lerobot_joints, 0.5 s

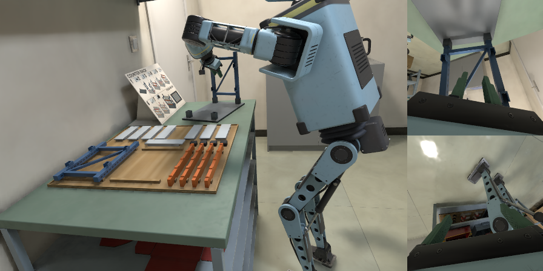R joints -12 25 -9 54 103 -41 60, 27 -333 453, 17 53 -83, -76 60 23, 110. L joints 128 14 -116 81 -42 33 119, 564 -80 1040, 11 -69 -71, 96 -12 27, 34. Torso joints 452. Base. Camera -328 1165 1271, 60 -72 -36, -79 -61 -10
{"right_j1.pos": -11.9, "right_j2.pos": 25.0, "right_j3.pos": -8.6, "right_j4.pos": 54.2, "right_j5.pos": 102.7, "right_j6.pos": -41.1, "right_j7.pos": 60.1, "right_grip.pos": 100, "left_j1.pos": 127.8, "left_j2.pos": 13.9, "left_j3.pos": -115.7, "left_j4.pos": 80.7, "left_j5.pos": -42.0, "left_j6.pos": 32.7, "left_j7.pos": 119.0, "left_grip.pos": 31, "t1.pos": 452.0, "forward.pos": 0.0, "left.pos": 0.0, "turn_left.pos": 0.0}

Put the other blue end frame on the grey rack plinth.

{"right_j1.pos": -11.9, "right_j2.pos": 25.0, "right_j3.pos": -8.7, "right_j4.pos": 54.2, "right_j5.pos": 102.7, "right_j6.pos": -41.1, "right_j7.pos": 60.1, "right_grip.pos": 100, "left_j1.pos": 132.1, "left_j2.pos": 17.3, "left_j3.pos": -121.9, "left_j4.pos": 97.4, "left_j5.pos": -54.0, "left_j6.pos": 20.7, "left_j7.pos": 112.4, "left_grip.pos": 31, "t1.pos": 452.0, "forward.pos": 0.0, "left.pos": 0.0, "turn_left.pos": 0.0}
